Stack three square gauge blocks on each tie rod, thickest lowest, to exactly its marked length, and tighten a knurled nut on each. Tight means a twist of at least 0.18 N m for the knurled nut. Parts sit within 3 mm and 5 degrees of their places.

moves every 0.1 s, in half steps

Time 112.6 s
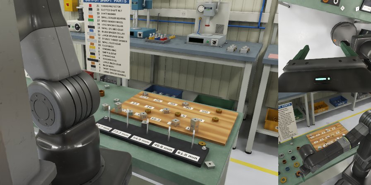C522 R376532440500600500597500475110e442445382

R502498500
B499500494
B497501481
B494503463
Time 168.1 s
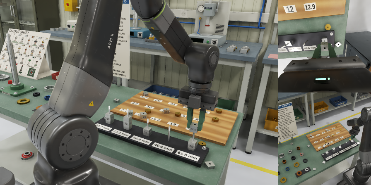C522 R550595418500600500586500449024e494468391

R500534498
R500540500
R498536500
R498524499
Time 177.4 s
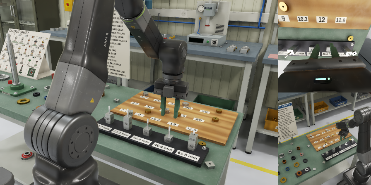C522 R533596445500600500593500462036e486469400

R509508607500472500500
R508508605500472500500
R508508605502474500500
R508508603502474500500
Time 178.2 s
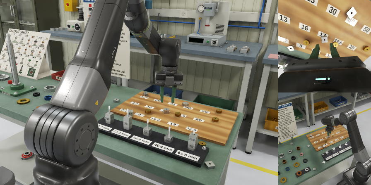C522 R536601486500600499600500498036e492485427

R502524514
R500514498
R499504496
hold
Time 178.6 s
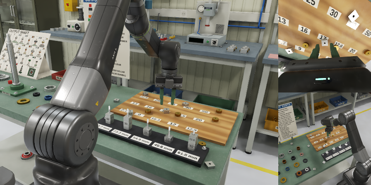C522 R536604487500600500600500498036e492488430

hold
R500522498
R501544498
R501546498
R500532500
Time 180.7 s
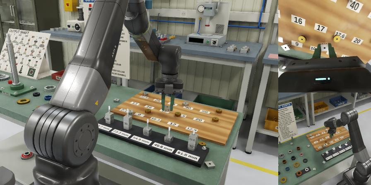C522 R536605474500600500599500486023e492483423

R492468397500524500500
R490470397500524500500
R490470397498524500500
R490470397498522500500
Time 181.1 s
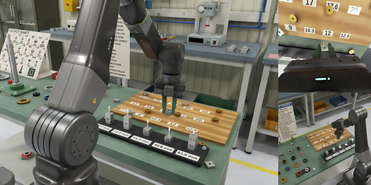C522 R534599452500600500595500468023e489473408

R491472399500522500500
R490476405500522500500
R491484416498520500500
R494498444498516500500
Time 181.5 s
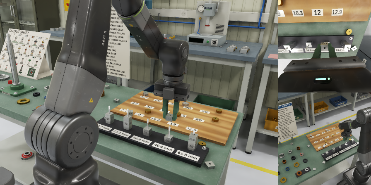C522 R532594432500600501589500454023e484466394

R497510472498510500500
R500508492
R500502498500502500500
hold
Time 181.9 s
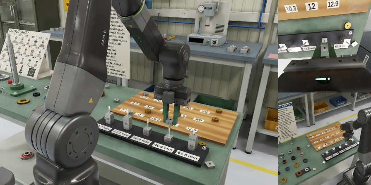C522 R532596429500600500586500449023e485466393

hold
R500504498
R500508498
R498512499
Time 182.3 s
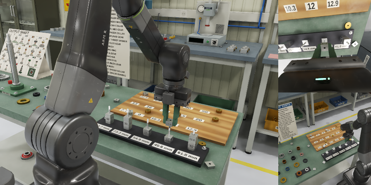C522 R532597429500600500586500449023e485466394

R498520499
R500542498
R500558498
R500544500
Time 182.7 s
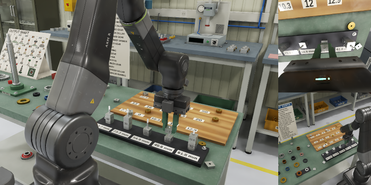C522 R532605429500600500586500449023e490470400

R500520500
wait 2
R498500499500500500514
R498500499500500500513
hold
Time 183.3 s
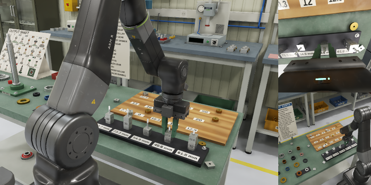C522 R532608429500600500586500449023e491471402

R500500498
hold
hold
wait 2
R500470500
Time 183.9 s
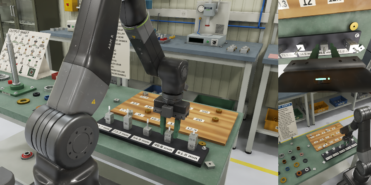C522 R532608429500600500586500449036e491471402

R495442505500498500500
R478436528500490500500
R459452558500480500500
R446476580500474500500
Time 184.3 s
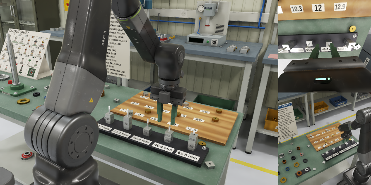C522 R528597435500600500590500456036e483467396

R440494588500470500500
R438502590500468500500
R438502590500468500500
R438504590500470502500
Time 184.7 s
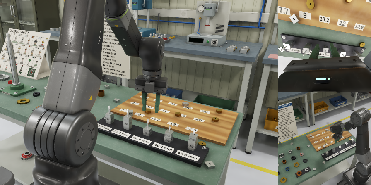C522 R515596454501600499597499477036e478469404

R437504592502470501500
R439502592502470501500
R440504588500470500500
R450520573500476500500
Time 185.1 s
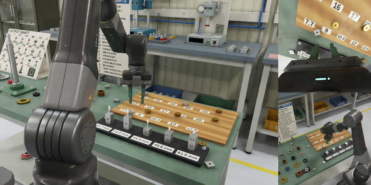C522 R502597474500600499600500499036e473473415

R462534553502482501500
R480536528502490501500
R494528508
R500514498
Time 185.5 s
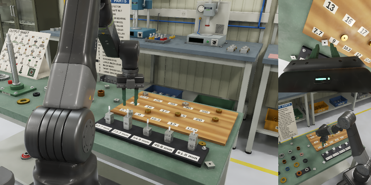C522 R496604481500600500600500508036e471478423

hold
hold
R501498498
hold
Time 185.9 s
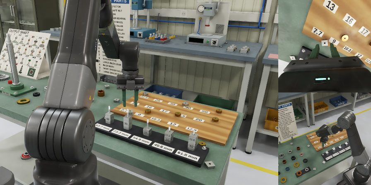C522 R497605481500600500600500508036e471478423

hold
R500522498
R500544498
R500546500
R500534498
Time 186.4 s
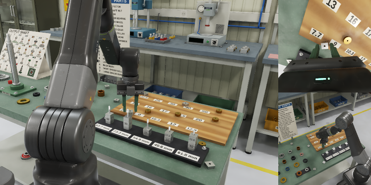C522 R497612481500600500600500508036e472481428

R501518496
hold
hold
R500498498500500500464
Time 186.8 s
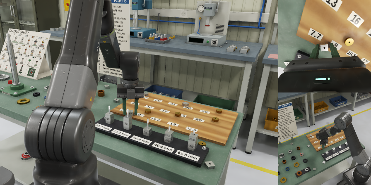C522 R497614481500600500600500508036e472483429

hold
hold
hold
hold
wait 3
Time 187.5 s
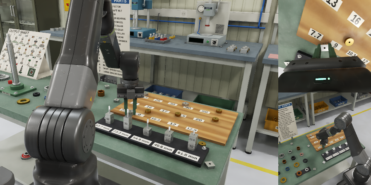C522 R497614481500600500600500508023e472483429

R505476486500508500500
R512456468500518500500
R523448443502526500500
R532452422500530500500
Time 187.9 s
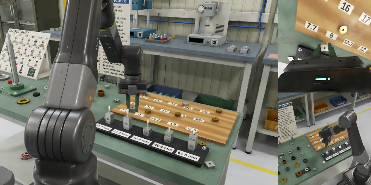C522 R500606472500600500600500493023e473477422

R535456411500532500500
R536458408500534500500
R536460408498534500500
R537462410498532500500
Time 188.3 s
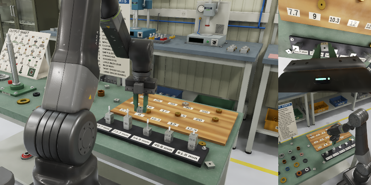C522 R508597453500600500595501469023e475469405

R534468415500530500500
R528476425500530498500
R518494450498524499500
R510508475498516500500
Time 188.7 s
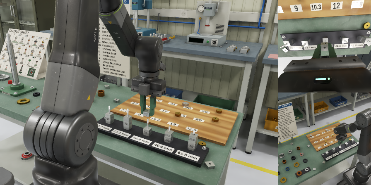C522 R513594440500600500587500451023e475465394

hold
R500502498500502500500
hold
hold
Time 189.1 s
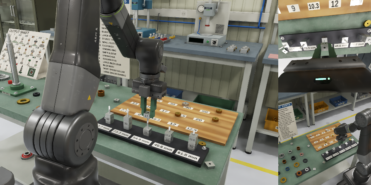C522 R513595440500600500586500449023e476465394

R500504500
R500508500
R500512500
R500514500
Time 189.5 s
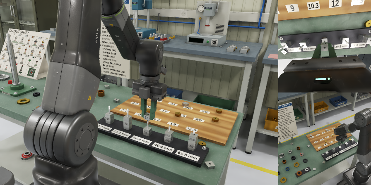C522 R514597440500600500586500449023e477465396

hold
R500504500
hold
hold
R500530500
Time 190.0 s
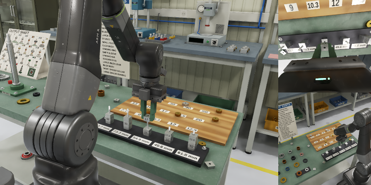C522 R514598440500600500586500450023e477466397

R500558500
R500548500
R500520500
hold
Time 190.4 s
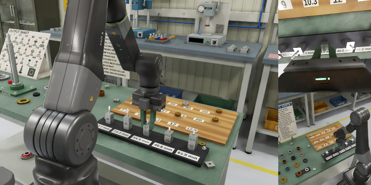C522 R514607440500600500586500450024e480469404

hold
R500504500500500500514
R500504500500500500513
hold
hold
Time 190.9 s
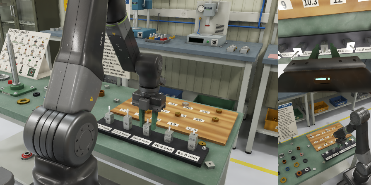C522 R514607440500600500586500450036e480469405

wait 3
R500498498
hold
hold
R500470498
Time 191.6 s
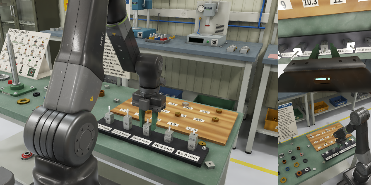C522 R514607440500600500586500450036e481469405

R499444504500502500500
R500440533502508500500
R500454566500514500500
R500478591500520500500
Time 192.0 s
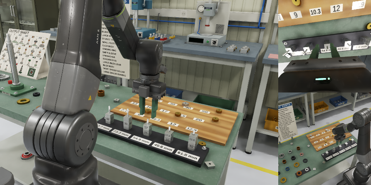C522 R514596447500600500583500445036e477467400

R501498601500524500500
R502506605500524500500
R502506607500524500500
R502506605500524500500
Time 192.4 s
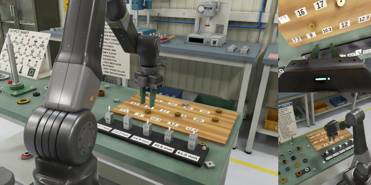C522 R514596469500600499572500431036e479473413

R502506605502524500500
R502506605502524500500
R502506605502524500500
R502506605502524500500
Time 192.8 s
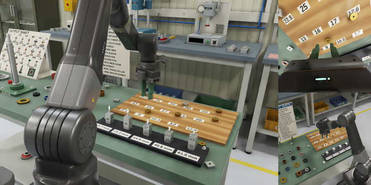C522 R515598492500600499559499419036e480483428

R502506605502524500500
R502506603500524500500
R502506603500524500500
R502506605502524500500
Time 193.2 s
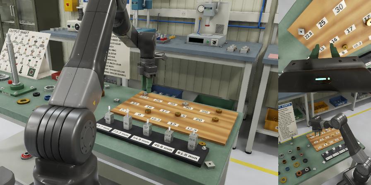C522 R515600515500600499543499410036e481496442

R502506603502524501500
R501510595502522501500
R502516580502518500500
R502522547502512500500
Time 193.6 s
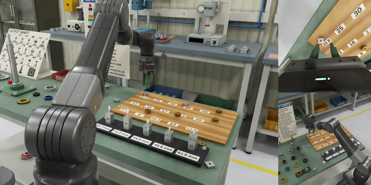C522 R515602535500600499528499404036e481513455

R502524514502504500500
R501514498
hold
hold
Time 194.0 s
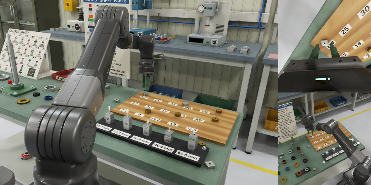C522 R515606537500600500526500403036e482516456

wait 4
R501496498
hold
R501498498
hold
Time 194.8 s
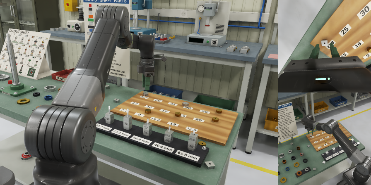C522 R515606537500600500526500403036e482516456

hold
R501520498500502500500
R500540498500504500500
R500544498
R500530498
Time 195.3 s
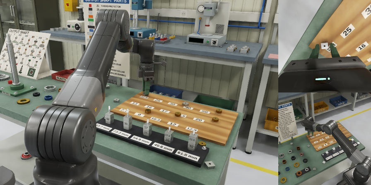C522 R515612537500600500524500403036e482519458

R501514498
hold
hold
R500498498500500500464
hold
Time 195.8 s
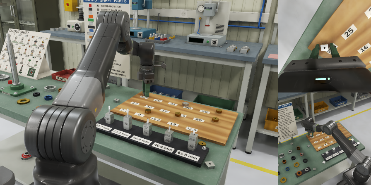C522 R516614537500600500524500403036e482520458

hold
hold
hold
hold
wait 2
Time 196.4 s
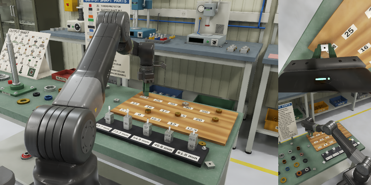C522 R515614537500600500524500403023e482520458

R496476478500492500500
R491456455500484500500
R483448426502480500500
R477460403500478500500
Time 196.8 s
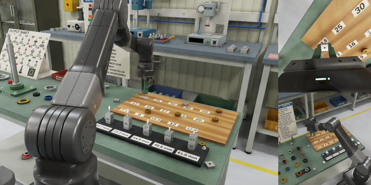C522 R513607526500600501535500407023e481508452

R474466391500476500500
R476470389498474500500
R476470389498472500500
R476470390498472500500
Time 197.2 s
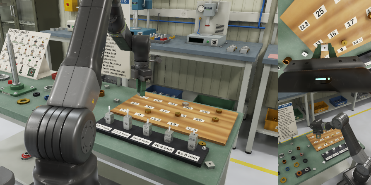C522 R508601503500600501553500415023e477489436

R474470391498472500500
R474470391498472500500
R474470391500472500500
R476470389500472500500
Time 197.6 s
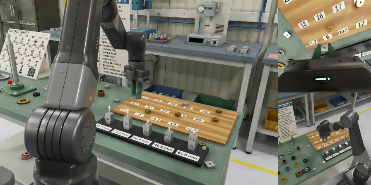C522 R502595480500600501570500428023e473476419

R476470389498472500500
R474472391498474500500
R476476397498476500500
R478482406500478500500
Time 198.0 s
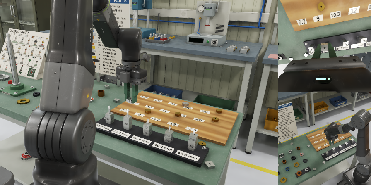C522 R497589457500600500582500443023e469466400

R486498436500482500500
R492510467498488500500
R498510490498494500500
hold
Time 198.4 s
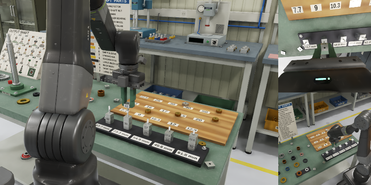C522 R496591451500600500586500449023e468464394

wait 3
R500500498
R498500500
R498500500
hold
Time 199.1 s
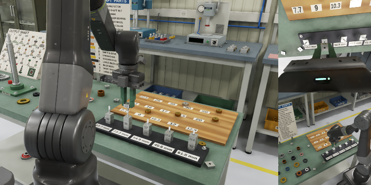C522 R495591451500600500586500449023e468464394

hold
R500504498
R500508498
R500512498
R500518498
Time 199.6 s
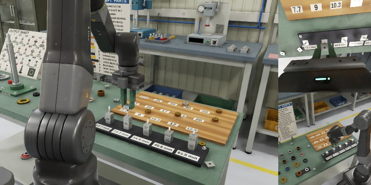C522 R495592451500600500586500449023e468465395

R500534498
R500548500
R500538500
R500516498
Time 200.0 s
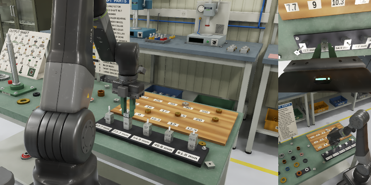C522 R495600451500600500586500449023e470467403

R500502498
hold
hold
R500502500500500500515
R500502498500500500513
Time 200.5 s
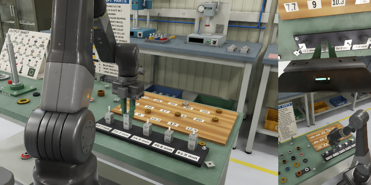C522 R495601451500600500586500449024e470467403

hold
R500500500
hold
hold
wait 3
